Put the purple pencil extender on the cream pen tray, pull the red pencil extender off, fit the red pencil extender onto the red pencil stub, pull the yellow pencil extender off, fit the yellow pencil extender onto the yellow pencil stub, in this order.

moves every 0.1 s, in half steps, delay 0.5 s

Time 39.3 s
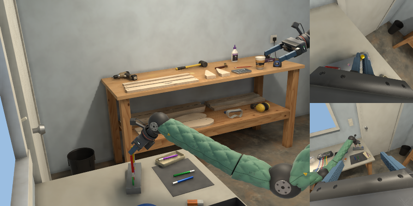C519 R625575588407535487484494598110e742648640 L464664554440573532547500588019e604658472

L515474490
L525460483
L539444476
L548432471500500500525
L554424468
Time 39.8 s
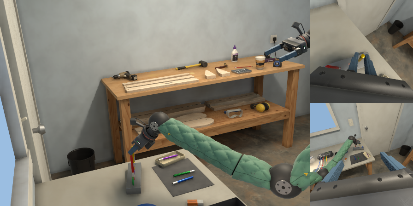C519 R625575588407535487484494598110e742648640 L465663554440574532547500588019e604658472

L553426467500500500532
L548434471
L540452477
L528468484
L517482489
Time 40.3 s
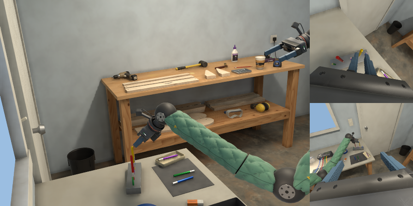C519 R625575588407535487484494598110e742648640 L474649549440574532547500588037e607662468

L508492494
hold
hold
hold
hold
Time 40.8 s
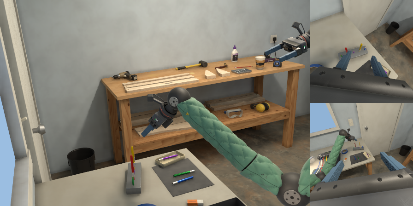C519 R625575588407535487484494598110e742648640 L485635543440573532547500588059e608663466

L501500497
hold
hold
hold
hold
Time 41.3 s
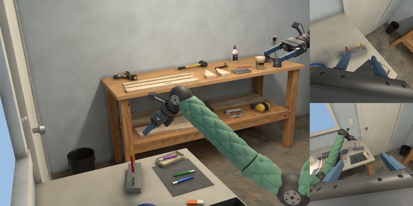C519 R625575588407535487484494598110e742648640 L485634543440574532547500588059e608663466

hold
hold
hold
hold
hold
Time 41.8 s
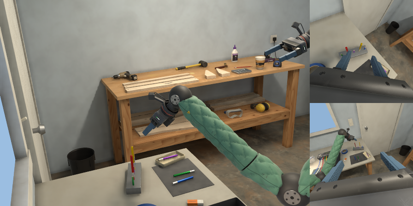C519 R625575588407535487484494598110e742648640 L485634543440574532547500588059e608663466

done
